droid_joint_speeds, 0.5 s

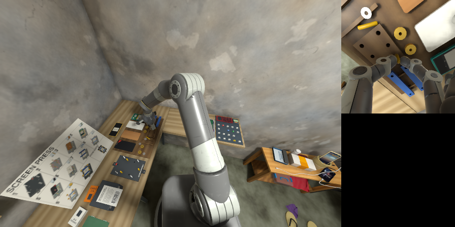R joints -13 46 22 96 -36 43 0, 587 298 51, 8 6 -100, 80 59 10, 4, tips 0 -14 176, 30 115 165, 0 13 178, -30 115 164. Torso joints 764. Base. Camera 19 153 832, 67 -3 -74, -5 -100 0

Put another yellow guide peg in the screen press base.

[0.00, -0.25, 0.08, 0.15, 0.04, 0.12, 0.02, 1.00, 0.000, 0.000, 0.000, 0.000, -0.003, 0.002, 0.000, 0.000, 0.000, 0.000, -0.002, 0.002, 0.001, 0.000, 0.000, 0.000]
